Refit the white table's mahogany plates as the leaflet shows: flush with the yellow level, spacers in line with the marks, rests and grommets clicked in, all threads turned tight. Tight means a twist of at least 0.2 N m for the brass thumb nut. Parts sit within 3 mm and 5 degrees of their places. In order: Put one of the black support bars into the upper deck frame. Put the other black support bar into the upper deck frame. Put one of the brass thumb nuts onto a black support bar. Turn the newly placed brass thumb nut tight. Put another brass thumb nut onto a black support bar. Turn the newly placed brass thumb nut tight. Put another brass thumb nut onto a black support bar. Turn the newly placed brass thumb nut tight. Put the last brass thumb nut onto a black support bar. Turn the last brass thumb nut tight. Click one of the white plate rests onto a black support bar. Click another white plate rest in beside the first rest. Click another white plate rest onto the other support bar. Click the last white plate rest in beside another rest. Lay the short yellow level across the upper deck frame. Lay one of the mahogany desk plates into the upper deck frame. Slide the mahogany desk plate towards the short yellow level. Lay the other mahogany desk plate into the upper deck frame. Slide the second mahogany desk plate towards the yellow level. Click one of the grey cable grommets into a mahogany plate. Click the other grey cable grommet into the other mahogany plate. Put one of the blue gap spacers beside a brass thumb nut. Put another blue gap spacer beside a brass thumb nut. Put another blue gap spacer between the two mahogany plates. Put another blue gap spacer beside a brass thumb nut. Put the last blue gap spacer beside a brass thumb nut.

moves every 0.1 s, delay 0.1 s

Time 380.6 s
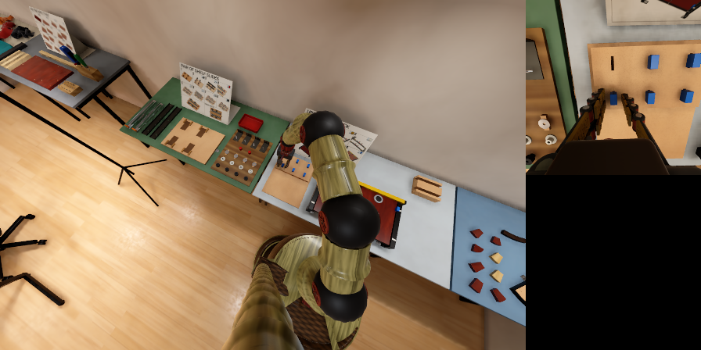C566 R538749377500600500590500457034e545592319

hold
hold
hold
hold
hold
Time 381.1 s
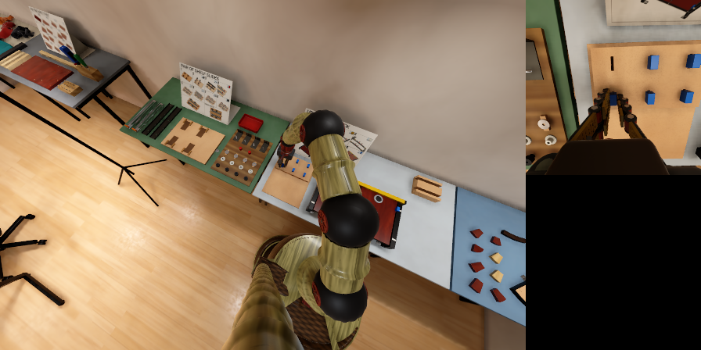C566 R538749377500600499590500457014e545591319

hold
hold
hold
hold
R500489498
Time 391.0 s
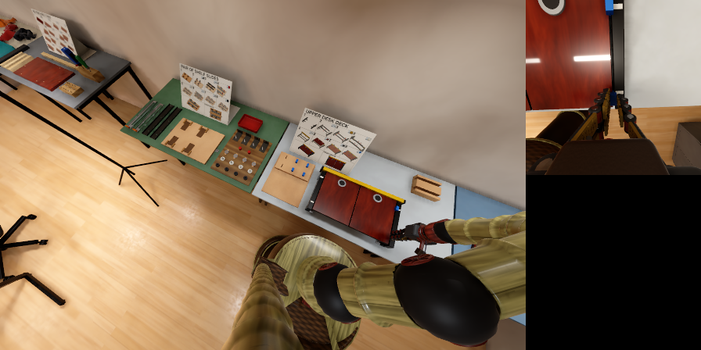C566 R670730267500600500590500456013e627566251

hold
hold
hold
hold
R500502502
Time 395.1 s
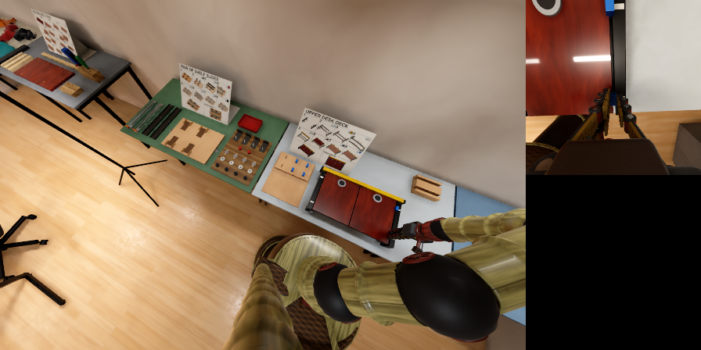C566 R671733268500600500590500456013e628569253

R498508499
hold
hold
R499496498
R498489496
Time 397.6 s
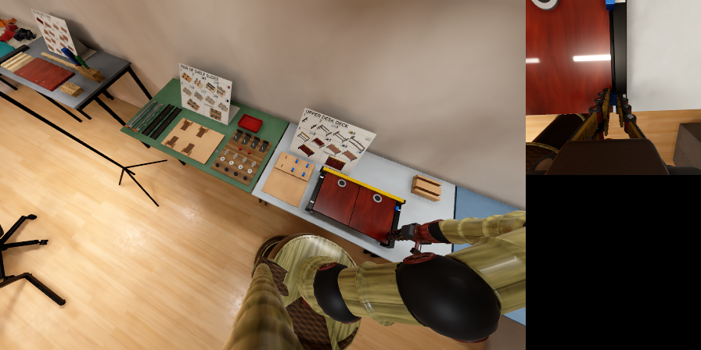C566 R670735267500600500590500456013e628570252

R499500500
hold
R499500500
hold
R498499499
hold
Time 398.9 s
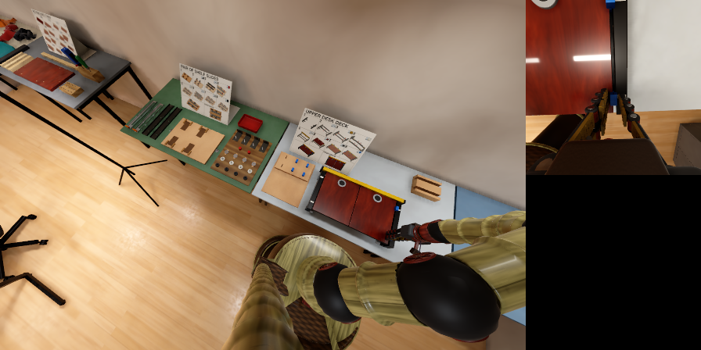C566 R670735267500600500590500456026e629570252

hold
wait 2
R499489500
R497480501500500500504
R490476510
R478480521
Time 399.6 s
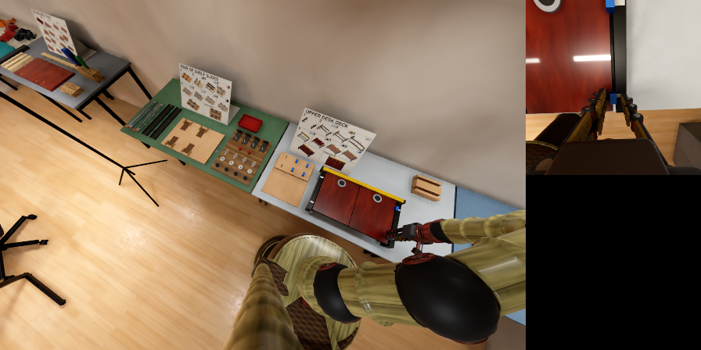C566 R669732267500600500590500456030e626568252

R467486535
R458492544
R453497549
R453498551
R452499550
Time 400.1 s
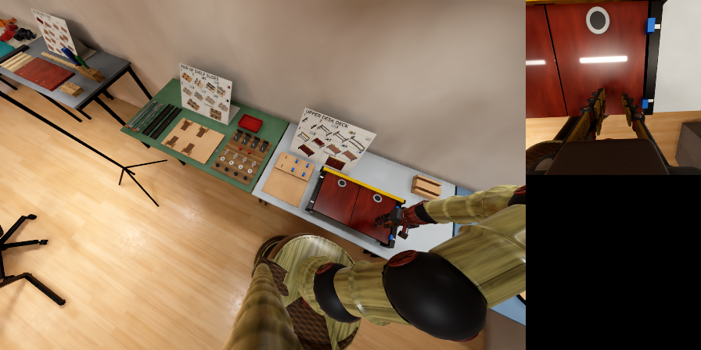C566 R654726285500600499590499456034e615561263

R452499550
R452499550
R452499551
R452498551
R452498551
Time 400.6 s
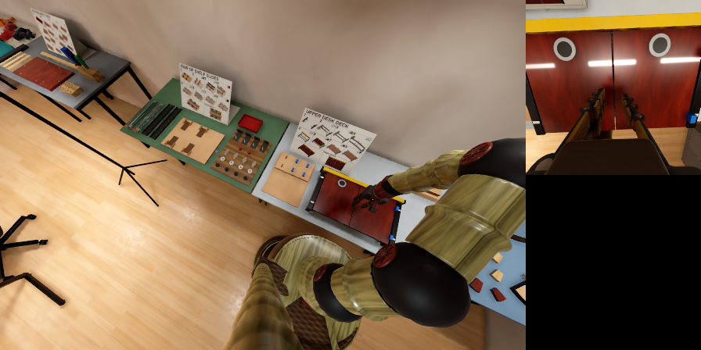C566 R630726310501600499590499456034e601561279

R453498551
R453499550
R453499550
R453499550
R453499551
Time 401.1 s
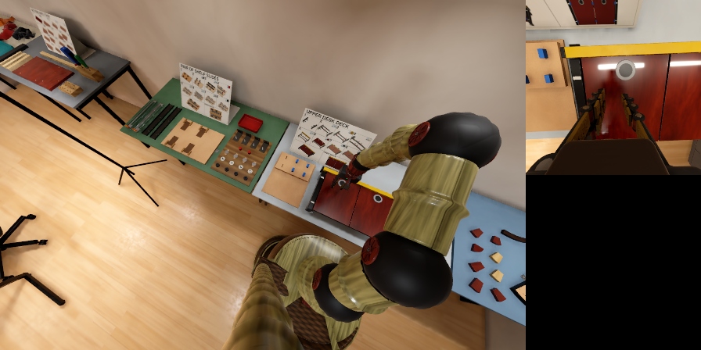C566 R607726336501600499590498456034e586563292

R454498551
R454498550
R454499550
R454499551
R454501550
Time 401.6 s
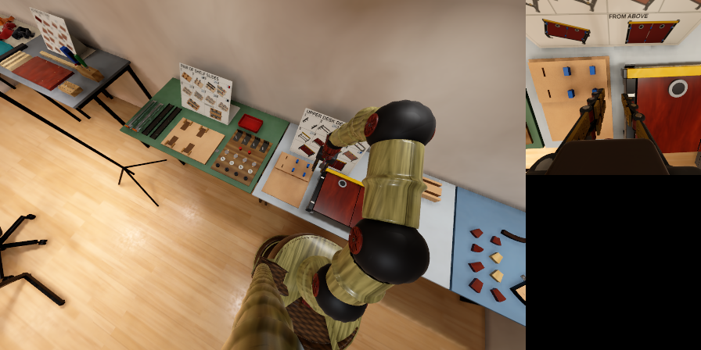C566 R583726361501600499590498456034e571569304

R456506548
R460512543
R473522529
R486529516
R496529504
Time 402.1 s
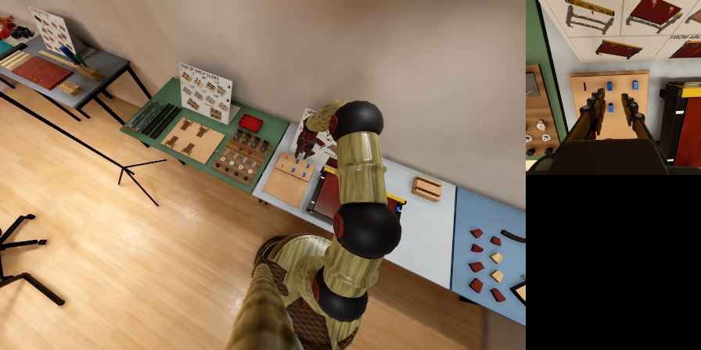C566 R563731383501600499590498456034e560581315

R500520500502500501500
R501510498
hold
hold
hold
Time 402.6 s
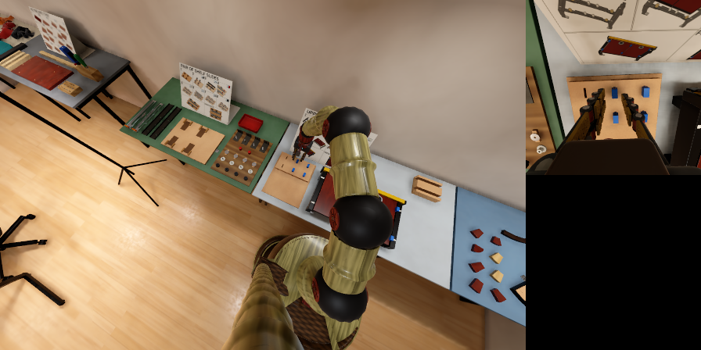C566 R561741385500600500590500456034e559588319

hold
hold
R502498498
R502498498
hold
hold
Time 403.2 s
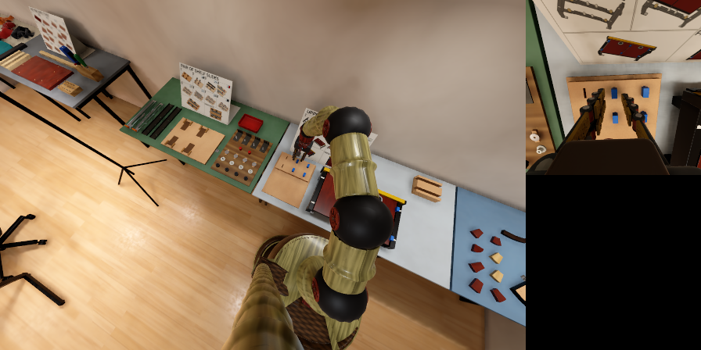C566 R562741385500600500590500456034e559588319

hold
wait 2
R501507498
R502516498
R502521497
R501517499
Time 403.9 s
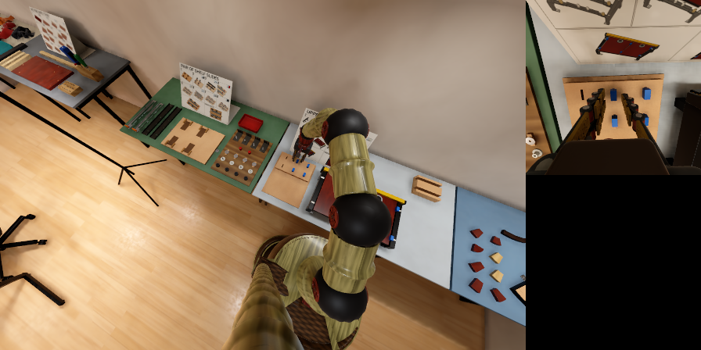C566 R562744385500600500590500456034e559591320

R501509499
R500502498
hold
R500498498500500500466
hold
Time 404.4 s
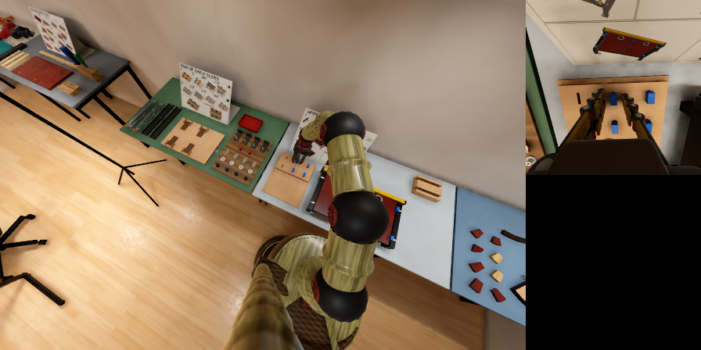C566 R562749384500600500590500456034e559595321

hold
hold
hold
hold
hold
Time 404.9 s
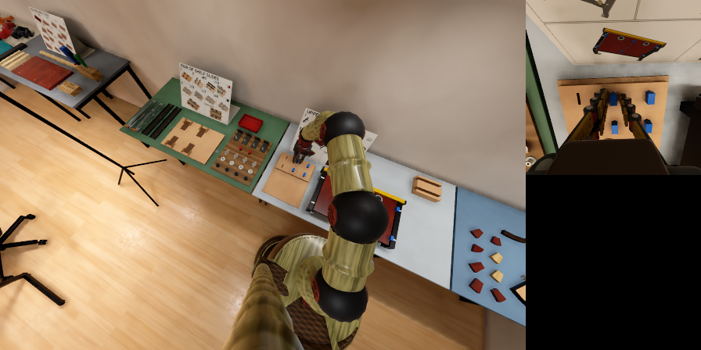C566 R562749384500600500590500456021e559595322

hold
hold
hold
hold
hold
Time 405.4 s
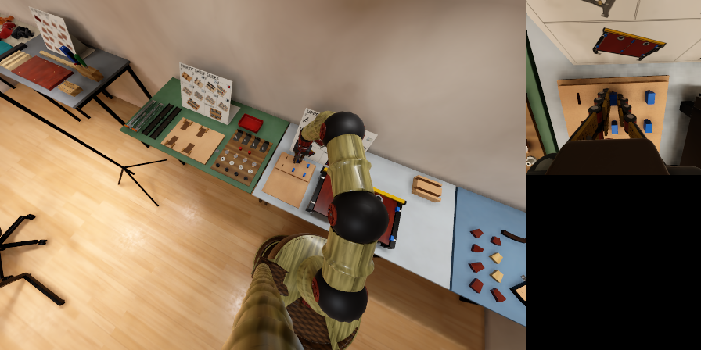C566 R562749384500600500590500456013e559595322

hold
hold
R500488499
R500478499
R501464499
R503457496
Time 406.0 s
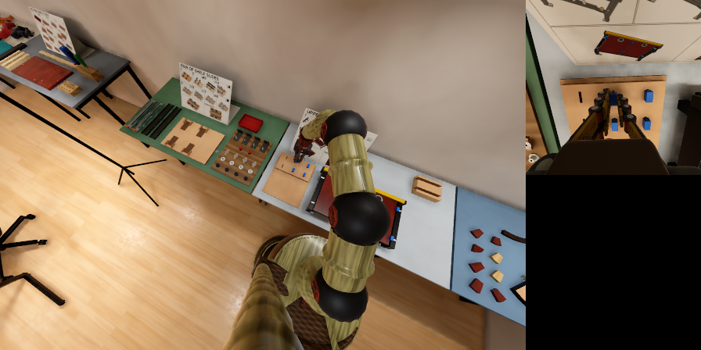C566 R562746384500600500590500456013e559592320

R514452490
R527455480
R542468469
R551481463
R556493459
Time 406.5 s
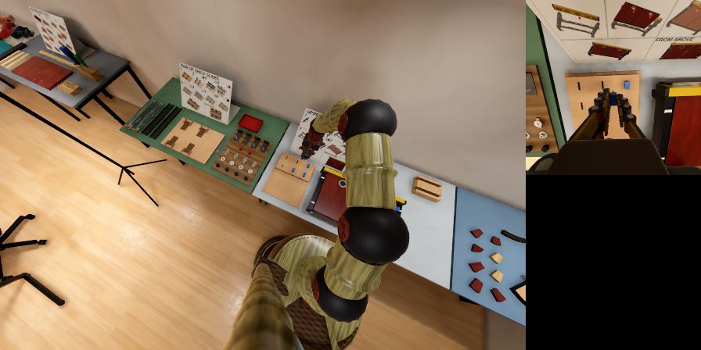C566 R572725378500600501590500456013e565574310

R557497459
R556499458
R556499458
R556499458
R557499458
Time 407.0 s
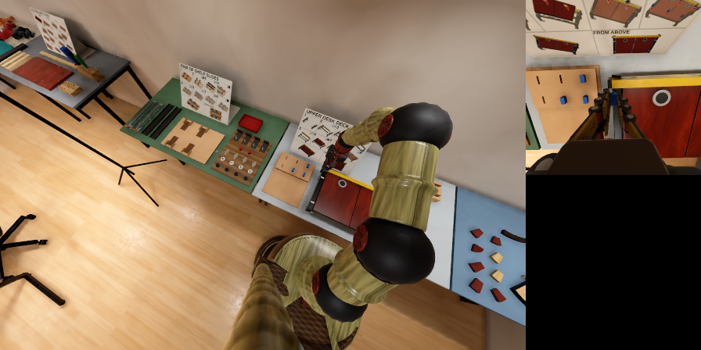C566 R599724358499600500590501456013e581568300

R557499458
R557499458
R555499459
R552500461
R545501467
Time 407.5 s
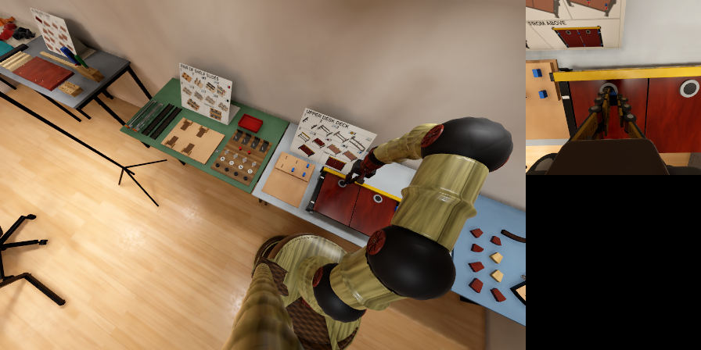C566 R627724338499600500590501456013e597566290

R536503473
R522508484
R509512493
R501509499
R499503500
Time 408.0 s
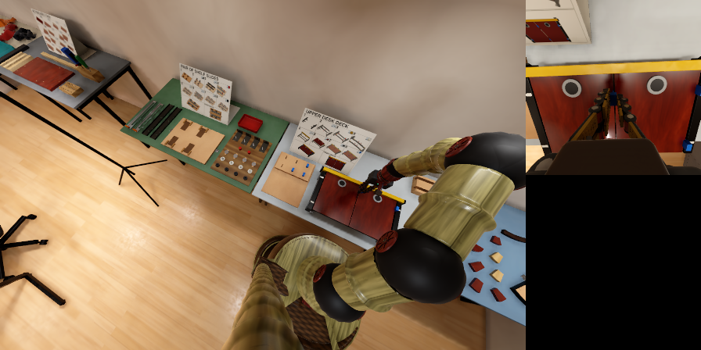C566 R642727327499600500590501456013e606568286

hold
hold
hold
hold
hold
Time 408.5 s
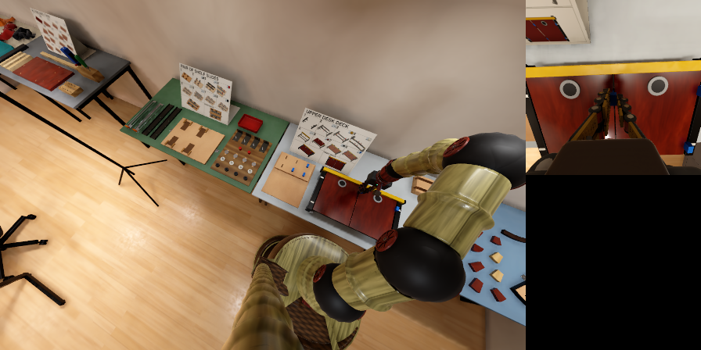C566 R643728327500600500590500456013e607569286

R498499500
hold
hold
hold
hold
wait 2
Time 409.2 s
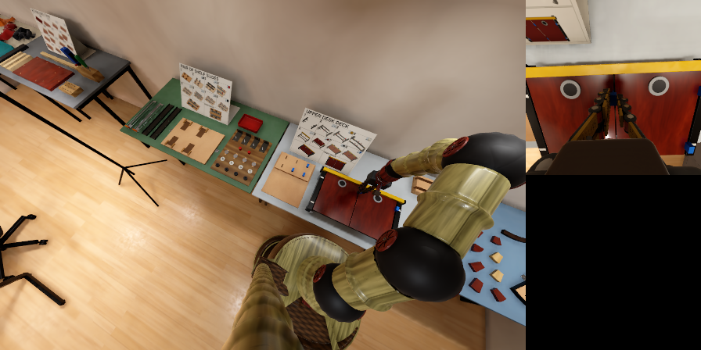C566 R642729327500600500590500456013e607569286

R501502499
R502507498
R501509498
R500507499
R500503499
hold
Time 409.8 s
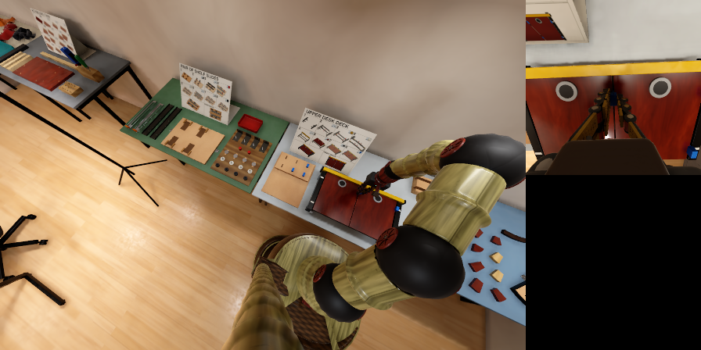C566 R643732327500600500590500456013e608572287

R499499499
hold
hold
hold
R500504499
R499509499
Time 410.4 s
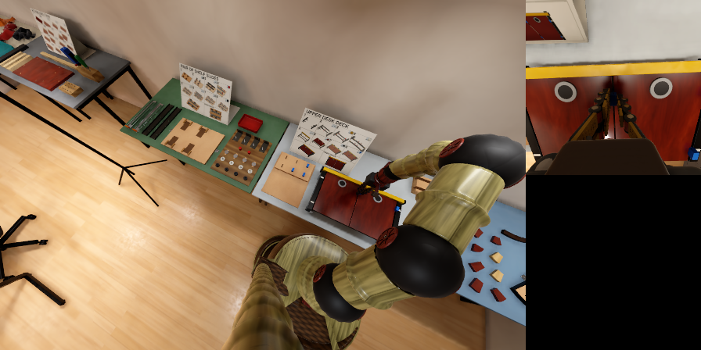C566 R643733327500600500590500456013e608572287

R499508499
hold
hold
R499500499500500500517
hold
hold
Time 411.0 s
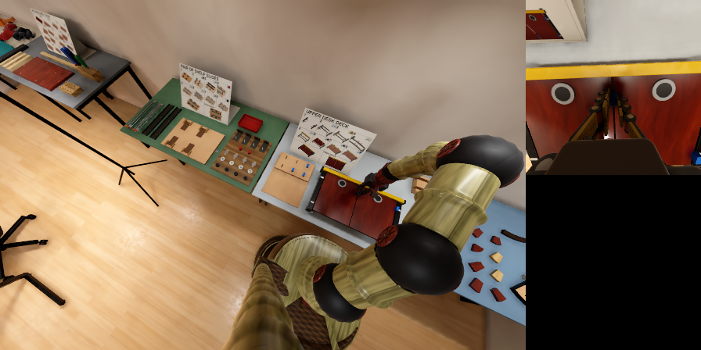C566 R643735327500600500590500456013e609574288

hold
hold
hold
hold
hold
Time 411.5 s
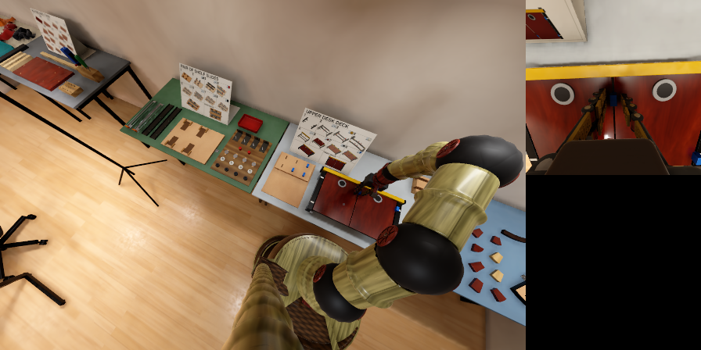C566 R643736327500600500590500456030e609574288

R499489499
R498480500
R490473504
R478475509500500500504
R462481518
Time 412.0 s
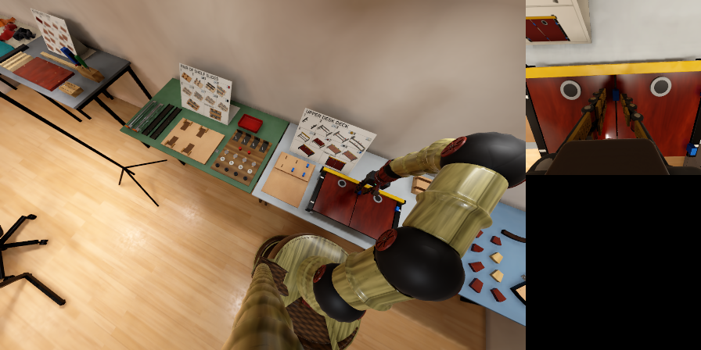C566 R640728328500600500590500456030e606570286

R449489524
R441495528
R439498529
R439499529
R439498529
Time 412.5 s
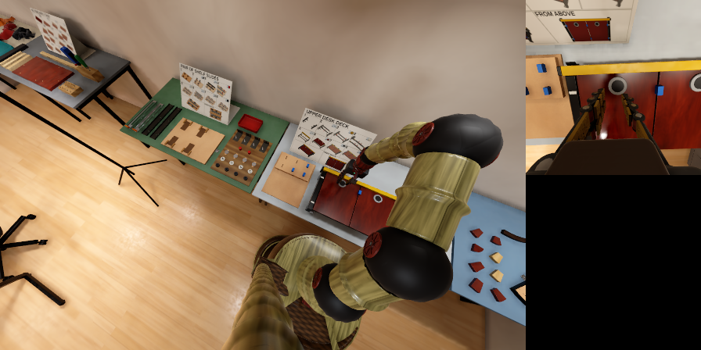C566 R615725341501600499590499456034e591565292

R439498528
R439498528
R440499528
R440499529
R440501529
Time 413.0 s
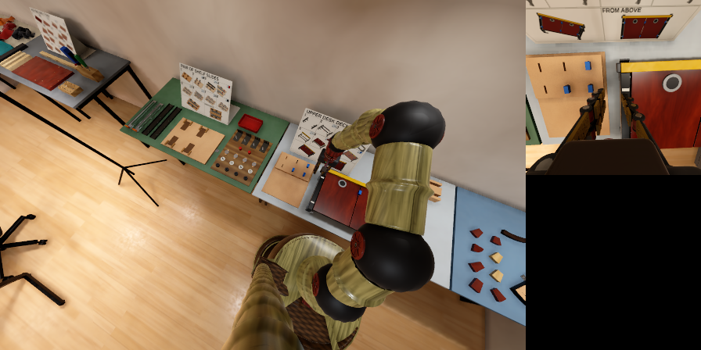C566 R584724356501600499590499456034e573566300

R441503529
R445511526
R452520522
R470530513
R488534506
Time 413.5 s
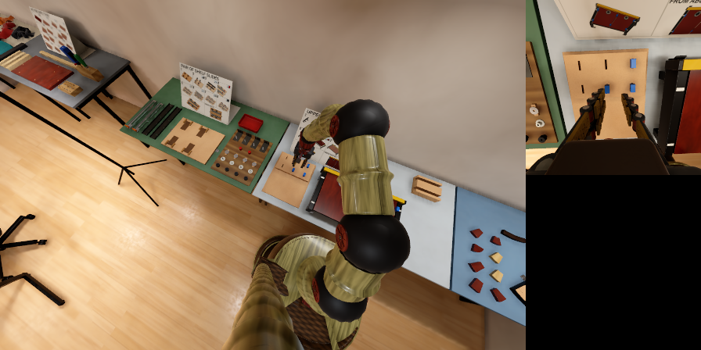C566 R557731369501600499590498456034e557573309

R499530500
R502521499
R501509498
R500502498
hold
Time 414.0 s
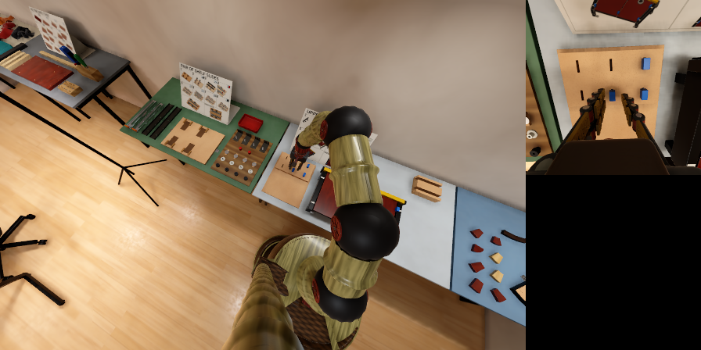C566 R555742369500600499590499456034e555583314

hold
hold
hold
R502498499
hold
hold
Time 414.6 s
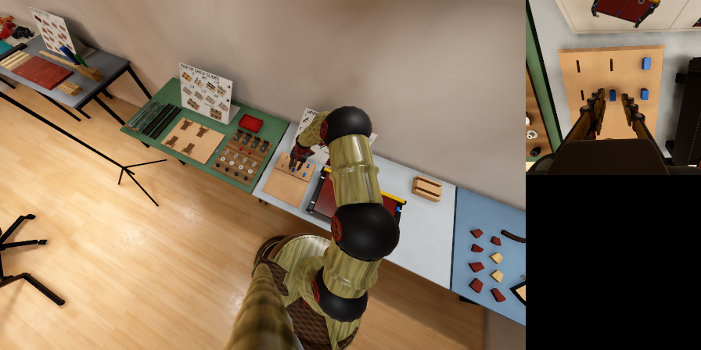C566 R555742369500600500590500456034e555583314

R501498498
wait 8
R500498498
hold
hold
R500498499
hold
hold
hold
hold
R498505498
R497513498
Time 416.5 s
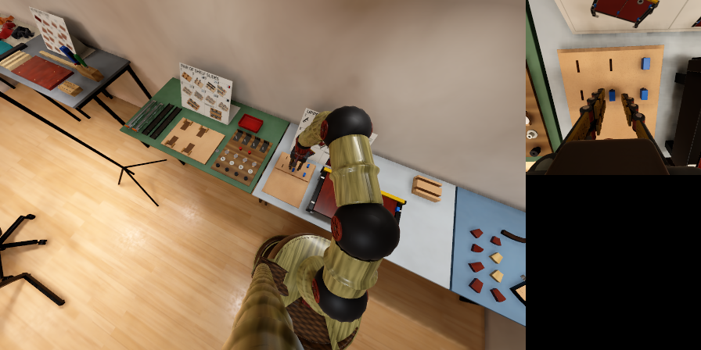C566 R556742369500600500590500456034e555583314

R497517497
R499513499
R500507498
hold
hold
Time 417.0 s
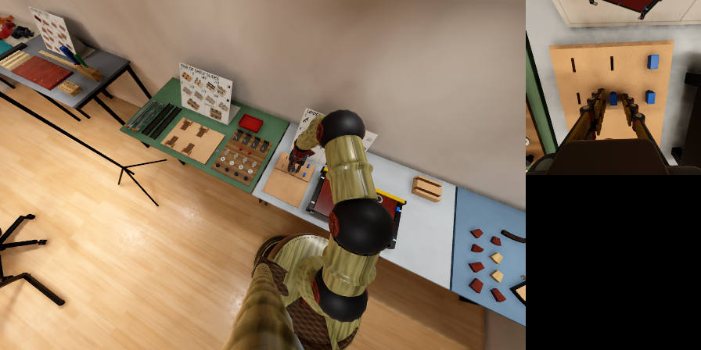C566 R555749369500600499590499456034e555588316

R500498499500500500466
R500498499
hold
hold
hold
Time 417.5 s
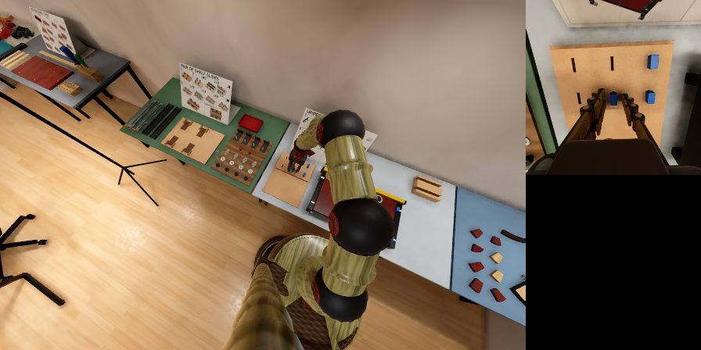C566 R555749369500600499590499456032e555588317

hold
hold
hold
hold
hold
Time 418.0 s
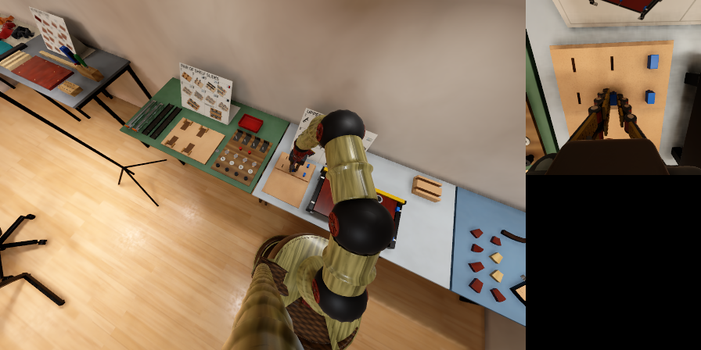C566 R555749369500600499590499456013e555588317

hold
hold
hold
hold
R501489499
R501477499
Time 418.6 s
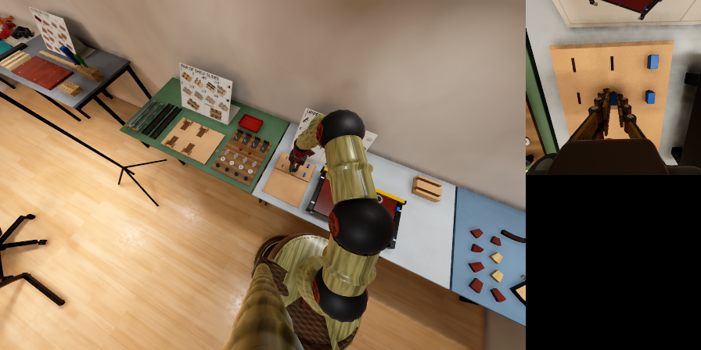C566 R555749369500600499590499456013e555588317

R501463499
R503456494
R515456481500500500500
R530464465
R542477452
